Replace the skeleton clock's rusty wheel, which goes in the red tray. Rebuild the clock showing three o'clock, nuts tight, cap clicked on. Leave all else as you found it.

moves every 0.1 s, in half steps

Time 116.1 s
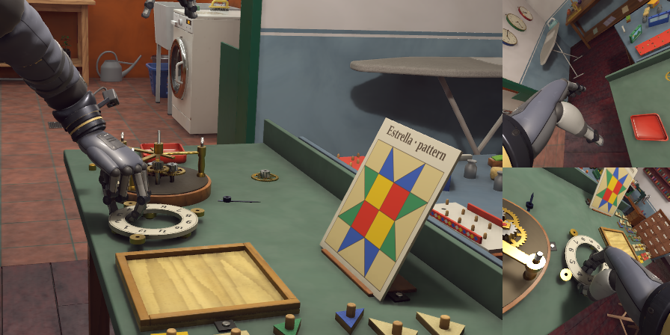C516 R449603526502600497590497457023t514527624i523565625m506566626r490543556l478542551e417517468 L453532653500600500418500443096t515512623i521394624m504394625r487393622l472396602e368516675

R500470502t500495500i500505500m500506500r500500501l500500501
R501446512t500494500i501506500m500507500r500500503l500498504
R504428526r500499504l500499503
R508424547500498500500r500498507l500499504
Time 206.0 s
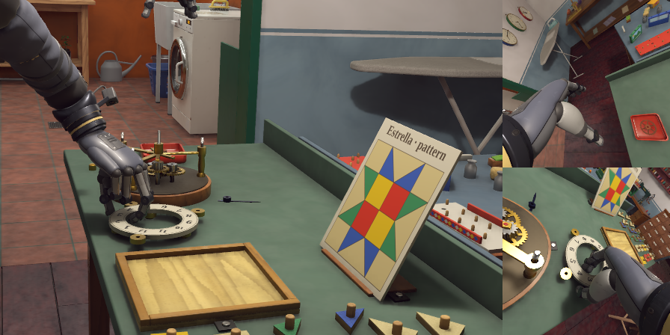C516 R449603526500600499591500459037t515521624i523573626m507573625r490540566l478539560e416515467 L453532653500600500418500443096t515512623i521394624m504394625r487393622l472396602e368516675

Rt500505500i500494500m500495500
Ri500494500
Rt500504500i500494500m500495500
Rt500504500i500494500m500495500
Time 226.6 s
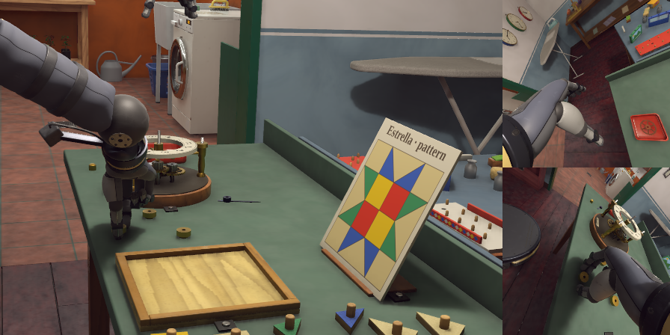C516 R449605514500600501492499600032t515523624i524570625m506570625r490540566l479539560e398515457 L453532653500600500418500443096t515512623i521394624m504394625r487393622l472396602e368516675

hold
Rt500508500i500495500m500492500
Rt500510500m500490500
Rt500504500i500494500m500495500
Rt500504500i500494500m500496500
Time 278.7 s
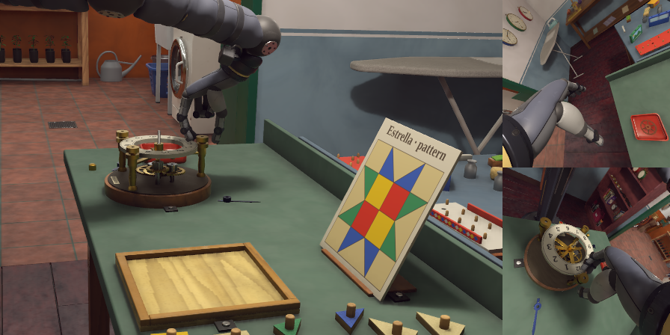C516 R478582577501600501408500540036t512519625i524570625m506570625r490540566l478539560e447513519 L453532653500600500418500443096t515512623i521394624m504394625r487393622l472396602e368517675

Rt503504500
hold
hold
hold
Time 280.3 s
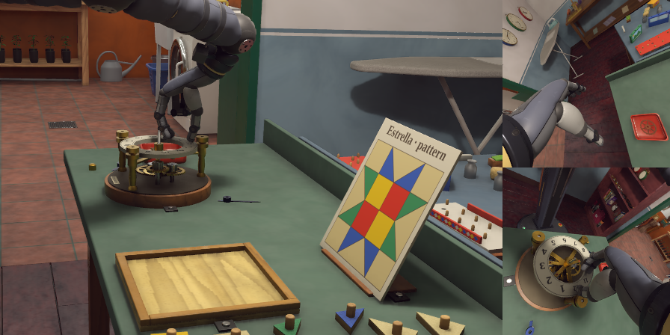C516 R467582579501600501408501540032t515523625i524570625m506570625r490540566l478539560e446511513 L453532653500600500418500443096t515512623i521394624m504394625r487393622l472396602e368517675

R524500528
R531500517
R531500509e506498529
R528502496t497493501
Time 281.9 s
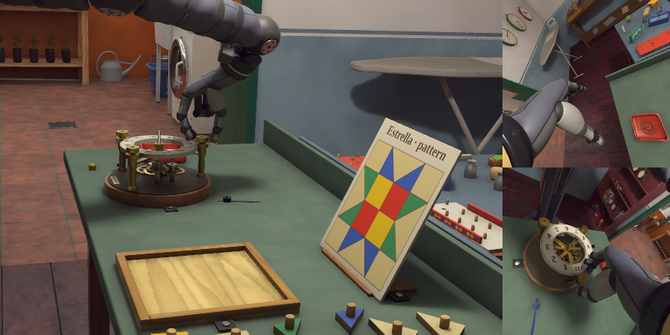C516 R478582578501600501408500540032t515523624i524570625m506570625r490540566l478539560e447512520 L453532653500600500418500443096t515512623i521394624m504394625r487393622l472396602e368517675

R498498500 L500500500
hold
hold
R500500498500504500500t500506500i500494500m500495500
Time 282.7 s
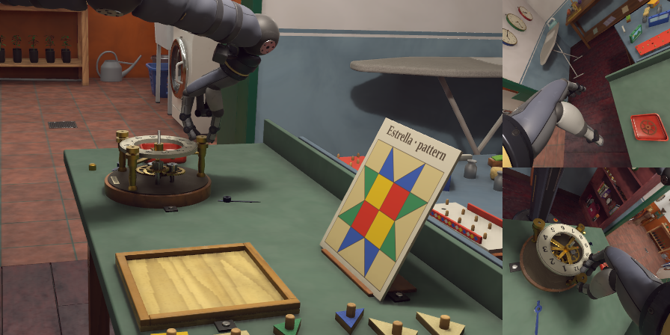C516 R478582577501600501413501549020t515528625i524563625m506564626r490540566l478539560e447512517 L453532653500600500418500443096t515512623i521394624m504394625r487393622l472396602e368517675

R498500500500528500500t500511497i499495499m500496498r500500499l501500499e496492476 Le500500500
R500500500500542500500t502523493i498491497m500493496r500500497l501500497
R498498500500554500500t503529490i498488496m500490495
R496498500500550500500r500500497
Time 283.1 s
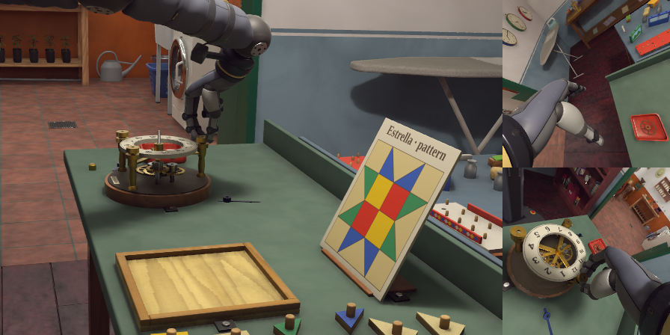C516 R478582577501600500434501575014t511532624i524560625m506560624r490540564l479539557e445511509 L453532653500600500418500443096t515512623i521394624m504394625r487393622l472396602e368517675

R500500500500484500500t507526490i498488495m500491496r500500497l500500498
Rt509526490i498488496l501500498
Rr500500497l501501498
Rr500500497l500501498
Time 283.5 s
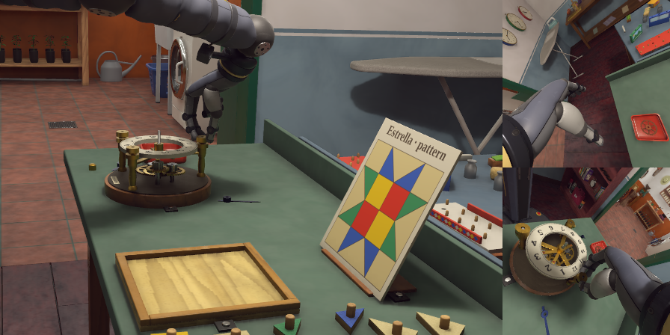C516 R478582577501600500425501567014t513532624i524561625m507560624r490540561l479540555e445512511 L453532653500600500418500443096t515512623i521394624m504394625r487393622l472396602e368517675

R496500500
R496500500500508500500t506521492i497489496m499493497r500501497l500500498
R496500500500530500500t506518494i498491497m499494498l500501498e493490469
R496500500500556500500t506516495m499495498
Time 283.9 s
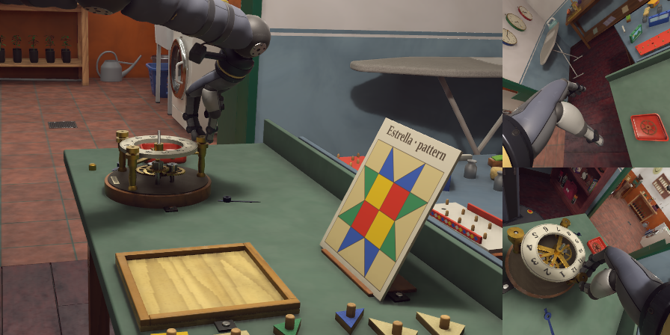C516 R478582577501600500437501577014t512532624i524561625m506561624r490541557l479541552e444511508 L453532653500600500418500443096t515512623i521394624m504394625r487393622l472396602e368517675

R498500500500582500500t507516495m499496498r500501499
R498500500500594500500t509515496i498493498l500501499e468480429
R498498502500590500500t512515496r499501499
R500498502500582500500t514516495i497492497m500494498r499501499
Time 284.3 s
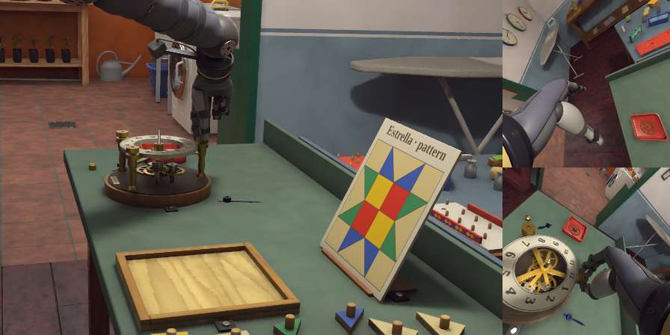C516 R477582577500600498496502600014t511532624i524559625m505562624r490542557l478542551e439507495 L453532653500600500418500443096t515512623i521394624m504394625r487393622l472396602e368517675

R502500502500490500500i498494498
hold
L504504502
Rt506516495r500501499
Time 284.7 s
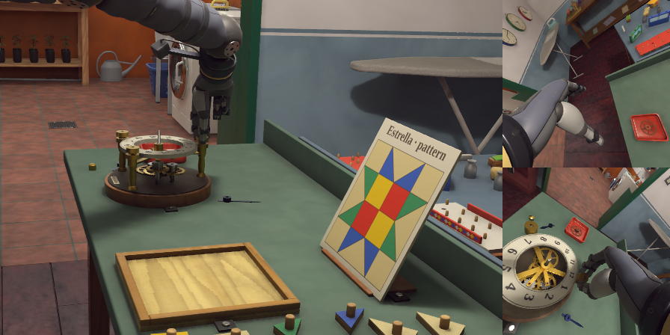C516 R478582577500600498484502599014t516532624i524560625m505561624r490542556l478542551e439508495 L453532653500600500418500443096t515512623i521394624m504394625r487393622l472396602e368517675

hold
R500500502500504500500t505517494i498492497
R500500502500524500500
R500500500500548500500e488482479
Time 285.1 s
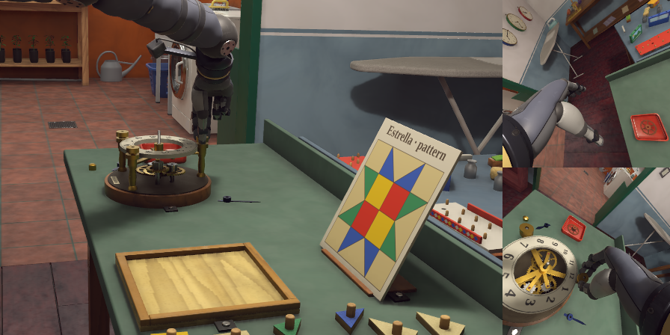C516 R478582577500600498496502600014t514532624i524559625m505561624r490543556l478542551e439508494 L453532653500600500418500443096t515512623i521394624m504394625r487393622l472396602e368517675

R500500500500560500500t507519494m500493497
R502500500500560498500
R504500502500558500500t511519494i497492497m500490496
R504500502500554500500e495486493
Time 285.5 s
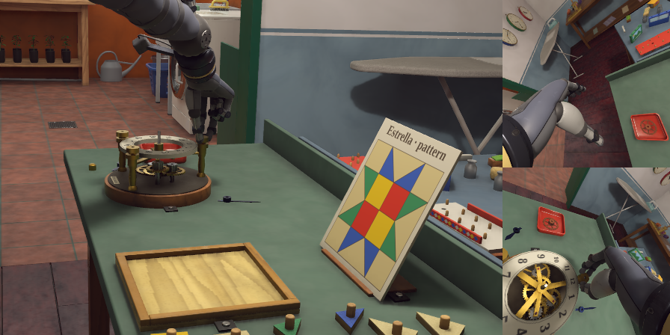C516 R477582577499600498538502593014t511532624i524559624m506562625r490543556l478542551e436503491 L453532653500600500418500443096t515512623i521394624m504394625r487393622l472396602e368517675

R504500500500540500500
R504500500500528500500t513519494i498494498
R504500500500524500500e498506496
R504500498500522500500
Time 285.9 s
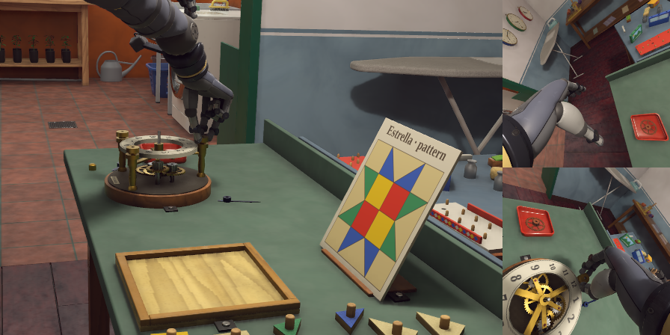C516 R477582577499600499556502583014t510532624i524558624m506563625r490543556l478542551e436503490 L453532653500600500418500443096t515512623i521394624m504394625r487393622l472396602e368517675

R504500498498522500500t514518494i498495498m500491496e500512498
R504500498498522500500
R506500499500522498500t513517495
R506500497500522498500t505516495i498495498m499488495e500516498
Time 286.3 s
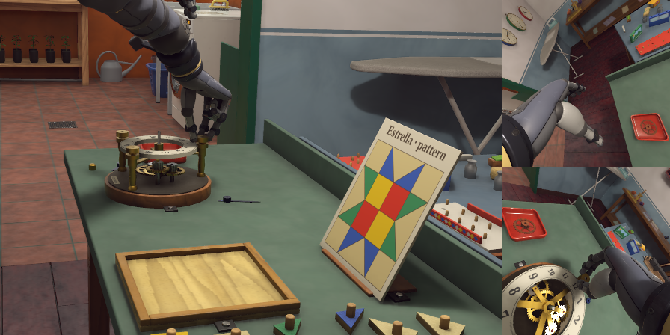C516 R477582578499600499567501574012t518533624i524557624m506563625r490543556l478542551e436504489 L453532653500600500418500443096t515512623i521394624m504394625r487393622l472396602e368517675

R507500495498522500500t505519493i498494498m499487494
R508500495498520500500t505520493
R509500493498526500500t499514495m500486494e502514502
R507500491498554500500t497511496i499497499m500487495e507526509
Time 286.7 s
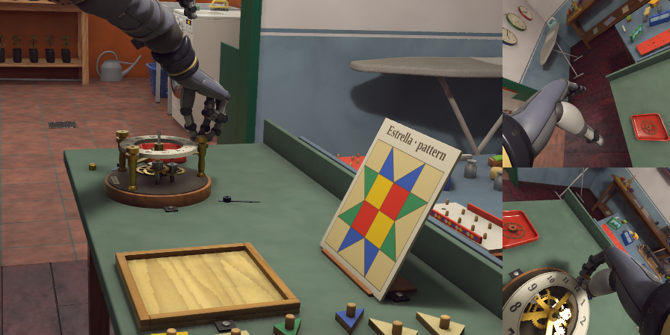C516 R477582578498600499580502560005t522538623i523554623m506563624r490543556l478542551e436507490 L453532653500600500418500443096t515512623i521394624m504394625r487393622l472396602e368517675

R507500489498584500500t496509497i500499500m500489496e518522528 L503498494
R507500489498602500500t496508497i499500500m499491496e529508555
R507502487498608500500t497508497i500502500e534504571
R505502486498610500500t498508498i500504501m498490496e535508581
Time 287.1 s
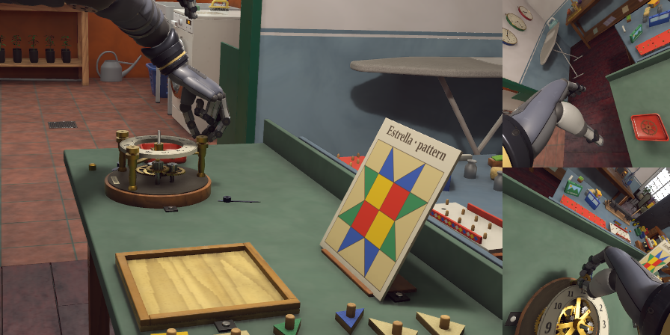C516 R478582579498600502600502492007t518537623i522553622m507565625r490543556l478542551e441510500 L453532653500600500418500443096t515512623i521394624m504394625r487393622l472396602e368517675

R503504484496610502500t499507498i501505502m499488495e530508587
R499504484496596502500t499508497i501505502m499485493e523502578
R495504486496578502500m499489495e517500562
R495504490496548502500t499510497i500499500m499487495 L496498498
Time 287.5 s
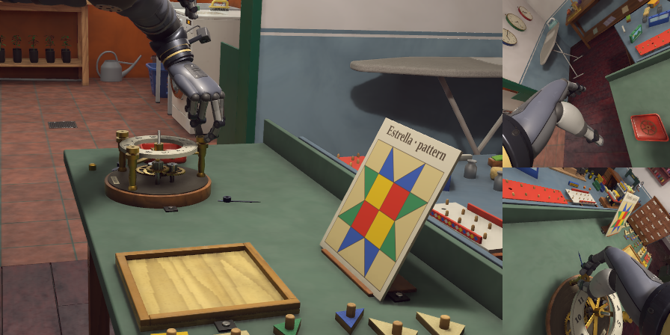C516 R478582578500600503575502434012t516534624i523556624m506564625r490543556l478542551e446510516 L453532653500600500418500443096t515512623i521394624m504394625r487393622l472396602e368517675

Rt500512496m499487494
Rt501514496m499486494
Rt502514496
R493504489t502512497i500501500m499488495
Rt501505499m500495498
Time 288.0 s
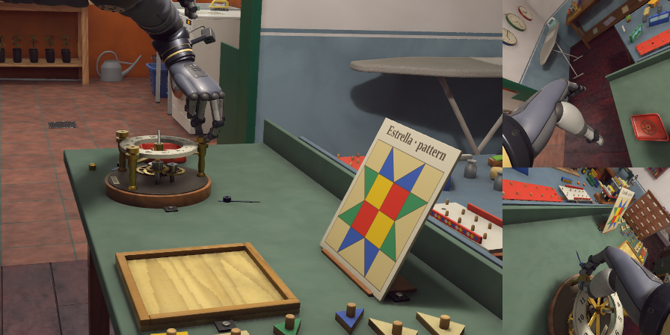C516 R479582578500600503573502432011t515534624i523556624m506564625r490543556l478542551e447510518 L453532653500600500418500443096t515512623i521394624m504394625r487393622l472396602e368517675

R493506489t500499500m500501500
Rt500498500i500502500m500502500
R495504490t500497500i500504501m500503500
R495496490t500496500i500505501m500503500
R495486490t500493500i501512501m500506500r500498504l501498502
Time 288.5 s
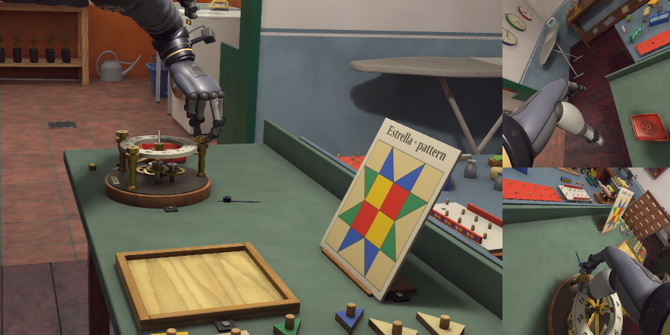C516 R478581578499600502573502432020t515530624i524560625m507568625r490543556l478542551e447510518 L453532653500600500418500443096t515512623i521394624m504394625r487393622l472396602e368517675

R495480492i500514501m500503500l500499503
R496478498t500495500i500510500m500501500r500498507l501498506
R498486500i499503500r500499505l500499503
R500494502r500500504
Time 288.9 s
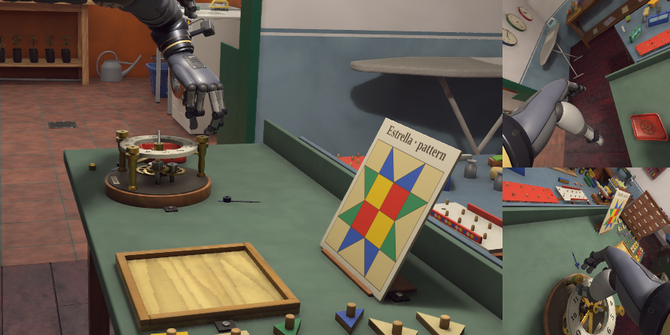C516 R478577577499600501573502431032t515524624i524571625m507571625r490540563l478540556e446509517 L453532653500600500417500444096t515512623i521394624m504394625r487393622l472396602e368517675

Rr500500502l501499503
Rr500500502l501499503
Rr500500502
Rr500500502 L500500500
R500500498l500500501
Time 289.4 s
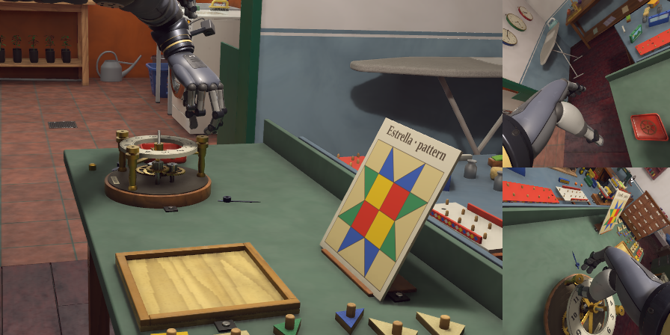C516 R478577577499600501573502431032t515524624i523570625m507570625r490540566l479539559e447509517 L453532653500600500418500443096t515512623i521394624m504394625r487393622l472396602e368517675

R502502496
R502502496
hold
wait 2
Rt500497501i500504502m499497499
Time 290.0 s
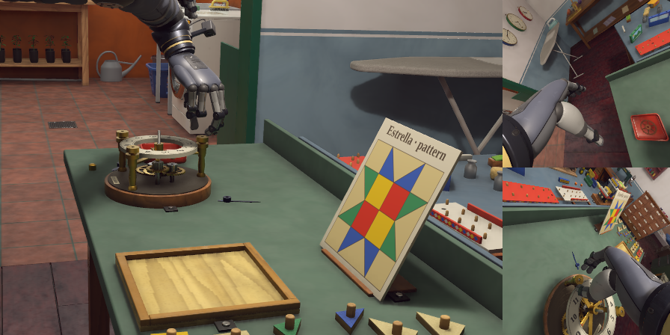C516 R478578576499600501573502432032t515524624i523570625m507570625r490540566l479539560e446509516 L453532653500600500418500443096t515512623i521394624m504394625r487393622l472396602e368517675

Rt499488502i498514503m499485490
Rt500476501i496525501m499474471
Rt500470499i494529498m500478459
Rt501475497i494522496m501488462
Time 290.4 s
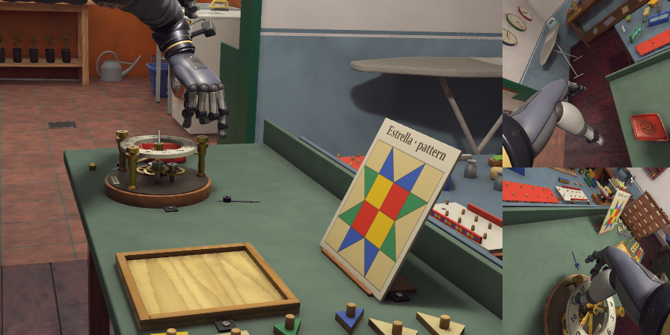C516 R478578576499600501573502431059t515497625i519599626m506544590r490540566l479539560e446509516 L453532653500600500418500443096t515512623i521394624m504394625r487393622l472396602e368517675

Ri495512497m501500479
Rm500500490
hold
Rt500502501i500498501m500499498
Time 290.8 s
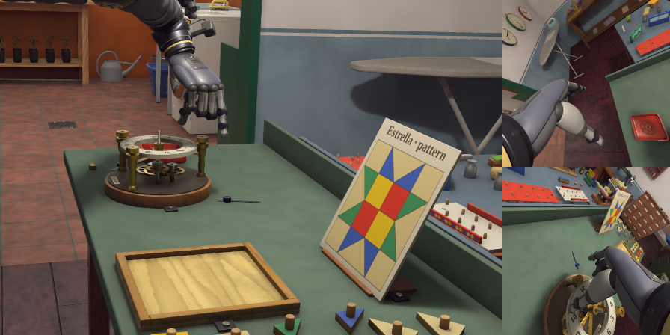C516 R478578576499600501573502431071t515488623i515605624m506544575r490540566l479539560e446509516 L453532653500600500418500443096t515512623i521394624m504394625r487393622l472396602e368517675

R496496504500490500500t500510501i500490501
R489490507500476500500t500511501i500488501
R477488516500452500500t500513501i500487499
R466492523500426498500i500488490e490488459
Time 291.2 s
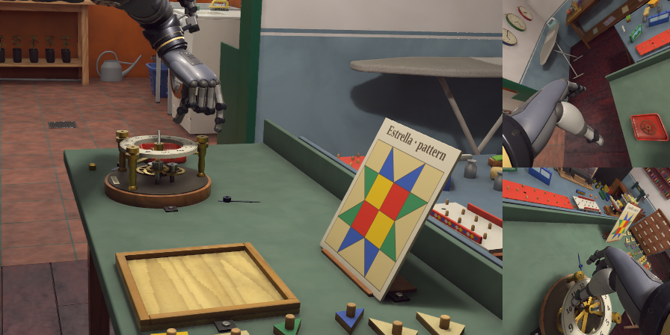C516 R475576579498600501589502454051t515501627i515590625m506544574r490540566l479539560e446508513 L453532653500600500418500443096t515512623i521394624m504394625r487393622l472396602e368517675

R457498528502410498500i501486482e484488448
R455502532502404498500t500501497i501489484e483494446
R453506532500402498500t500504493i501491491
R453508532500400500500t500509486i501490498
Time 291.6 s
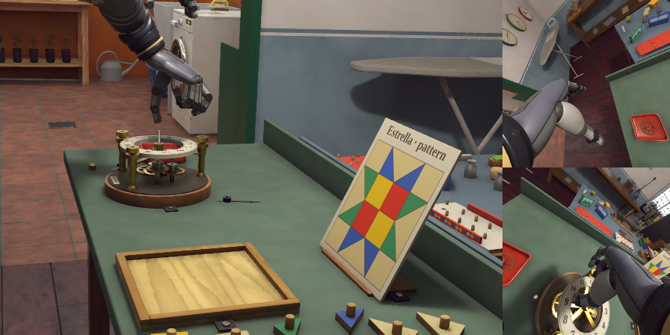C516 R465577586499600500597501524038t516507622i516575607m506544574r490540566l479539560e442507503 L453532653500600500418500443096t515512623i521394624m504394625r487393622l472396602e368516675

R455512532502400500500t500511483i500495500
R455512534502400500500t500511487i500495500e483498466 Le500498500
R455516532502402500500t501510494i500498500e491490485
R457516532502404500500t501510498e498488498
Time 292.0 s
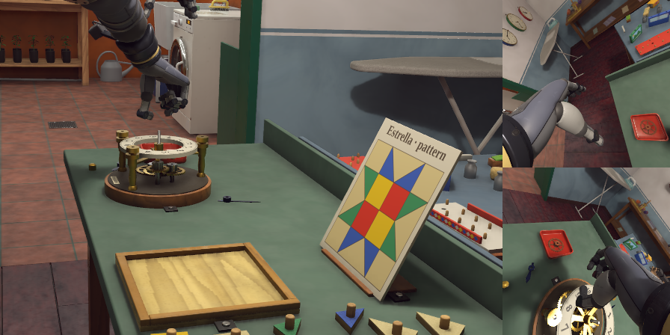C516 R455580593500600500554501584021t516520607i517569608m506544574r490540566l479539560e439507496 L453532653500600500418500443096t515512623i521394624m504394625r487393622l472396602e368516675

R461516529502414500500t500501499i500496499m500500499r500500499e505484512
R468514525502426500500t500496500i500499500m500500499r500499500e510480523
R472514524502432500500t501500500m500500501r500499500e513494531
R472518524500432500500t501502500m500500501r500500501e514530527
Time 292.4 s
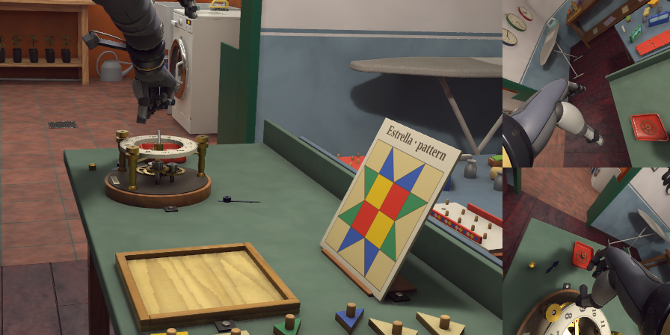C516 R448583599500600500501500600019t517521607i517567607m506543574r490540566l479539560e441504500 L453532653500600500418500443096t515512623i521394624m504394625r487393622l472396602e368516675

R470522523500430500500t500504500r500501500e512560525 Le500502500
R468524523500426500500i500498499e511570531
R464532525500416498500t500507498i501493497m500500497r500500497l500501498e515564556
R457544530500408500500t500501500i500499500m500500499r500499500l500501500e517556578
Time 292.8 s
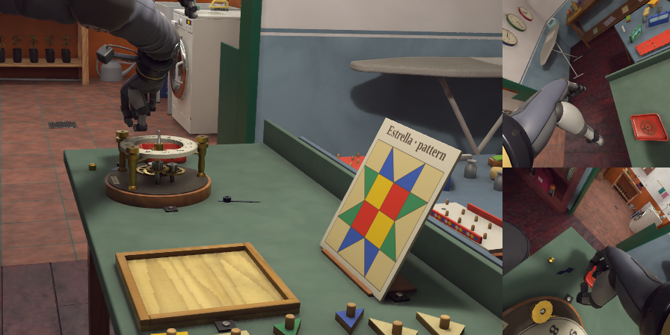C516 R440589604500600500445501584012t517526606i518564606m506543573r490540565l479539559e444517509 L453532653500600500418500443096t515512623i521394624m504394625r487393622l472396602e368516675

R459560531500412500500t500501500i499502501m500500501r500500501e514550590
R465572527502424500500t500499501m500500502r500500501l500500501e508544589
R479564514502452500500e501536558
R494544503500482498500i500501500
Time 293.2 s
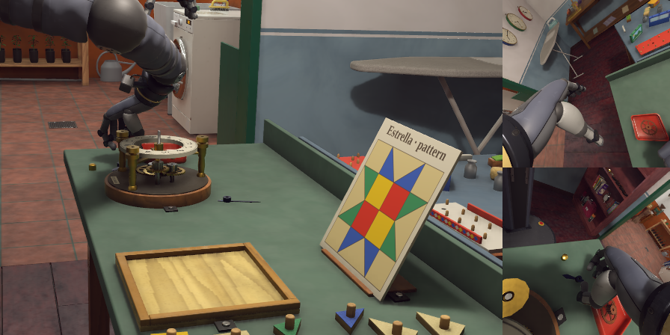C516 R434603609500600500414500550014t517526606i517567608m506543574r490540566l478540559e446527526 L453532653500600500418500443096t515512623i521394624m504394625r487393622l472396602e368517675

R500522500
hold
R500500500500500500500
hold
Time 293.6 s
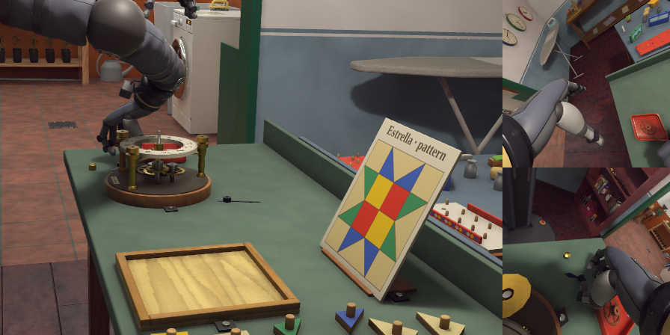C516 R434605608500600500413500550014t517526606i517568608m506543574r490540566l478540559e446529527 L453532653500600500418500443096t515512623i521394624m504394625r487393622l472396602e368517675

hold
hold
hold
R500502500500510500500
R502508500500520500500
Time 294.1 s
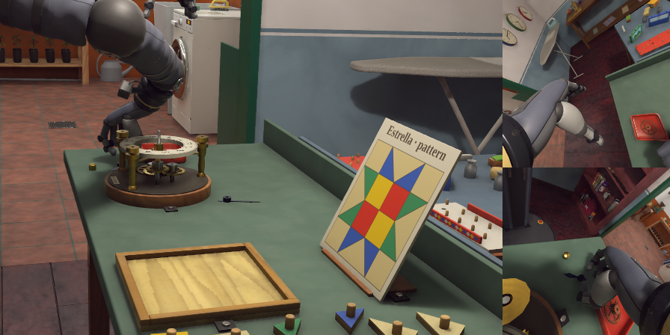C516 R434605609500600500416500554014t517526606i517568608m506543574r490540566l478540559e446529527 L453532653500600500418500443096t515512623i521394624m504394625r487393622l472396602e368517675

R500516498500522500500
R498522500500518500500
R500522500500510500500
R500518500
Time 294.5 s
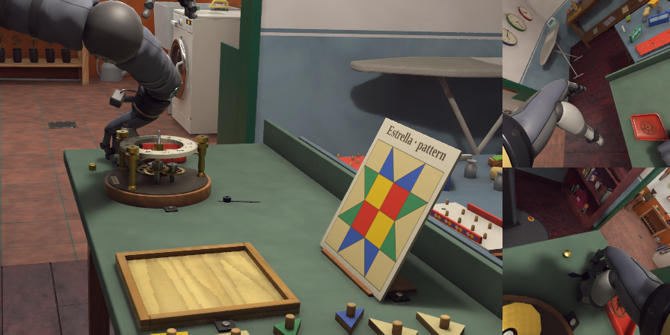C516 R434610608500600500422500563014t517526606i517568608m506543574r490540566l478540559e445531524 L453532653500600500418500443096t515512623i521394624m504394625r487393622l472396602e368517675

R500510500
hold
hold
Rt501508500i501492501
Rt500505500i500499500
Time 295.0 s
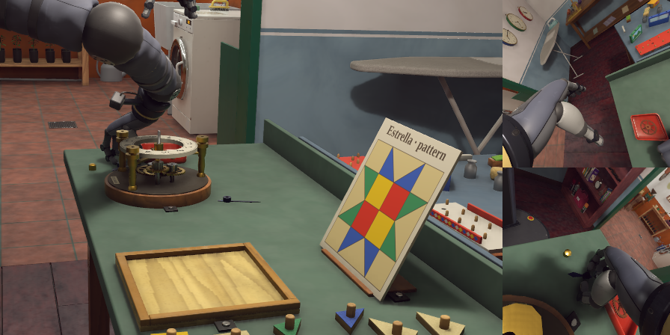C516 R434610609500600500422500563013t517527606i518567607m506543574r490540566l478540559e445531524 L453532653500600500418500443096t515512623i521394624m504394625r487393622l472396602e368517675

Rt500504499i500497499m500500498r500500499l501500499
Rt501505498i501496498m500500497r500500497l501500497
R500496500t501505498i501494498m500500497
R500484500m500500497r500500497
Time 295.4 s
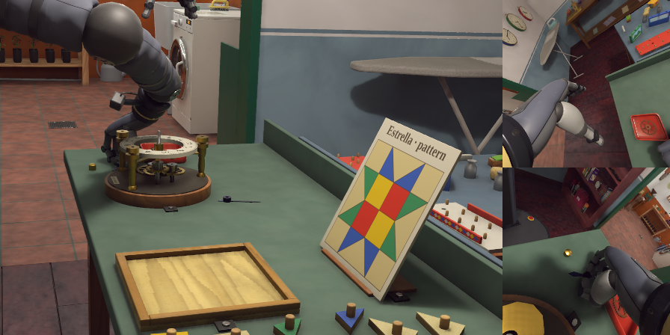C516 R434610608500600500422500563003t518534605i518561606m506543572r490540564l479540557e445531524 L453532653500600500418500443096t515512623i521394624m504394625r487393622l472396602e368517675

R500474502t500504499i500496499m500500497r500500497l500500498
R500468500m500500497l500500498
R500474500t500504498i501495499m500500497r500500497l500501498
R498488500t500505498m500500497r500500497l501501498
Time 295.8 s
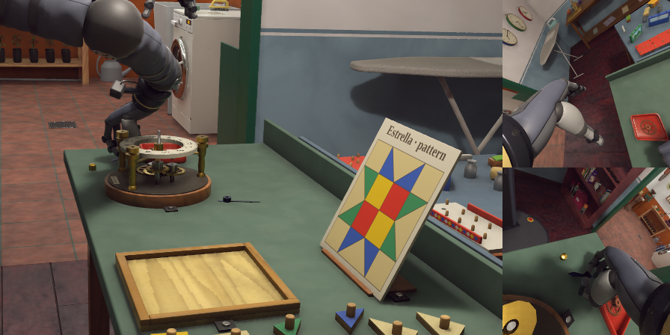C516 R434604608500600500422500563002t518535605i518561607m506543568r490540561l479540555e446529523 L453532653500600500418500443096t515512623i521394624m504394625r487393622l472396602e368517675

Ri501494498m500500497l500501498
Rm500500497r500501498l500501498
Rt501506497m500500497r500501498l500500498
Ri501494497m500501498l500501498
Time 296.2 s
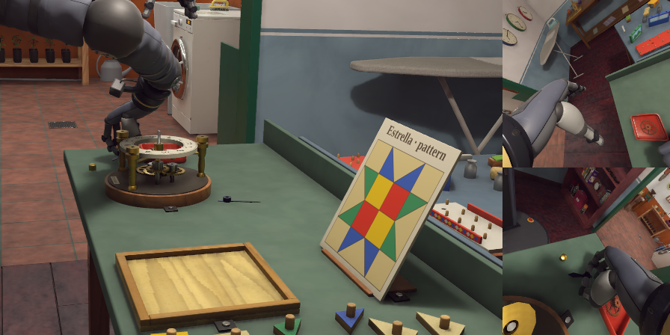C516 R434604608500600500422500563002t518535606i518560607m506543564r490541558l478541552e446528523 L453532653500600500418500443096t515512623i521394624m504394625r487393622l472396602e368517675

hold
Rm500501499r499501499
hold
hold
R500486498t501509496i502491496r500502499e502486496
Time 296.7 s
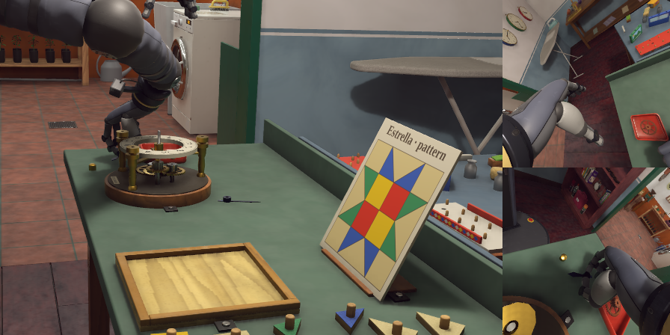C516 R434604608500600500422500563002t518535606i518560607m506545563r490541556l478542551e446528523 L453532653500600500418500443096t515512623i521394624m504394625r487393622l472396602e368517675

R505470494500498500500t501510495i502490495e503478490
R514448483500492500500e502474480
R521434466500484500500e502468476
R533430449500476502500
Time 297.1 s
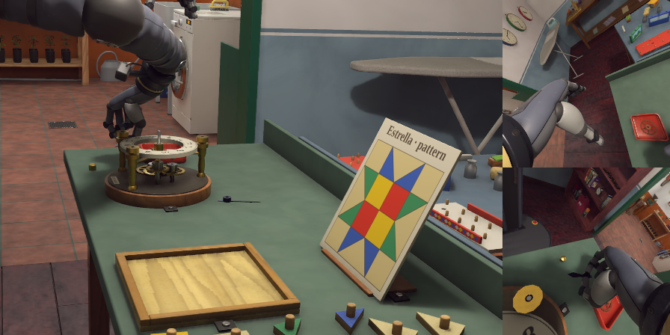C516 R437594605500600500419500558002t518535606i518560607m506545563r490543556l478542551e446523519 L453532653500600500418500443096t515512623i521394624m504394625r487393622l472396602e368516675

R540436437498470502500
R546444430498468502500
R549452424498466504500
R551460420498464504500e498480482
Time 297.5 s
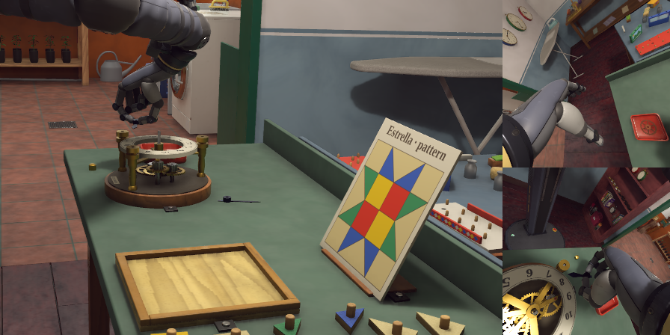C516 R446581590499600500407499537002t518535606i518560607m506545563r490543556l478542551e445518512 L453532653500600500418500443096t515512623i521394624m504394625r487393622l472396602e368517675

R553468420498462504500e497480486
R551480424498464502500e499490492
R544494434496468502500e500494498
R526510458496480502500
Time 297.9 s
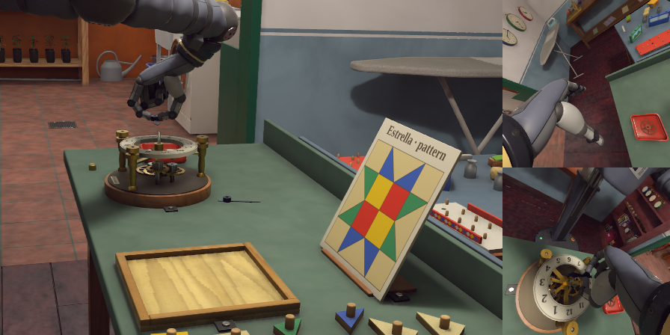C516 R457577573497600498401497512002t518535606i518560607m506545563r490543556l478542551e445515509 L453532653500600500418500443096t515512623i521394624m504394625r487393622l472396602e368517675

R512520483
R502516496498498500500
hold
hold
